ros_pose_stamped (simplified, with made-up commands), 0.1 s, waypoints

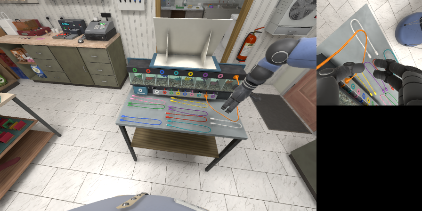R 674 -351 169, 11 12 -99, -79 61 -1, 21, tips 0 -23 159, 15 21 160, -15 21 160. Base. Camera 134 2 707, 68 9 -73, 13 -99 -1
pose: {position: {x: 0.6737, y: -0.3506, z: 0.1686}, orientation: {x: -0.438, y: 0.895, z: 0.029, w: 0.074}}
gripper: {position: 0.0210}
thumb: {thumb_x: 0.0000, thumb_y: -0.0226, thumb_z: 0.1586}
index: {index_x: 0.0152, index_y: 0.0210, index_z: 0.1598}
middle: {middle_x: -0.0152, middle_y: 0.0209, middle_z: 0.1599}
base: {forward: 0.0000, left: 0.0000, turn_left: 0.000}

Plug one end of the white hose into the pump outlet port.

pose: {position: {x: 0.6514, y: -0.3315, z: 0.0984}, orientation: {x: -0.593, y: 0.803, z: 0.033, w: 0.053}}
gripper: {position: 0.0220}
thumb: {thumb_x: 0.0000, thumb_y: -0.0224, thumb_z: 0.1585}
index: {index_x: 0.0152, index_y: 0.0211, index_z: 0.1596}
middle: {middle_x: -0.0152, middle_y: 0.0215, middle_z: 0.1601}
